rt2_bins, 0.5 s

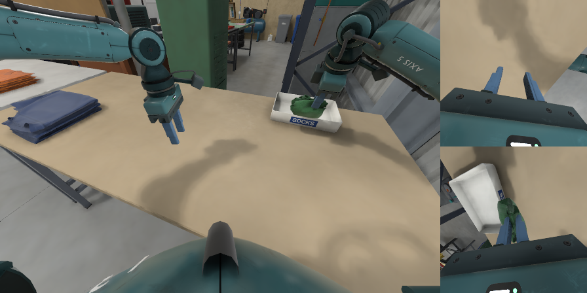R 557 -302 152, 33 -14 -93, -85 39 -36, 10. L 452 121 108, -1 -10 -99, -100 10 0, 45. Base. Head 0 43. Camera 112 0 377, 73 0 -68, 0 -100 0

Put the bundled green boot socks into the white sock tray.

0 175 106 129 125 121 132 242 128 128 128 128 128 128 151 128 128 128 128 128
